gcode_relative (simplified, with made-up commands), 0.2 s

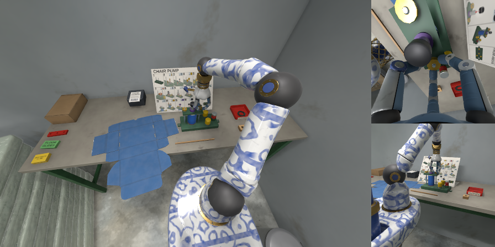R 531 -41 159, 0 0 -100, 57 -82 0, 22, tips 0 -18 146, 19 8 146, -15 9 146. Base. Head -10 51. Camera 14 138 679, 62 -11 -78, -17 -99 0

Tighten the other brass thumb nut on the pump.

G91 G1 X0.0 Y0.0 Z0.0 A0.0 B0.0 C0.0 S24.9
M100 (thumb) 0.0 -3.9 0.9
M100 (index) 4.6 1.0 1.0
M100 (middle) -2.5 2.9 1.0
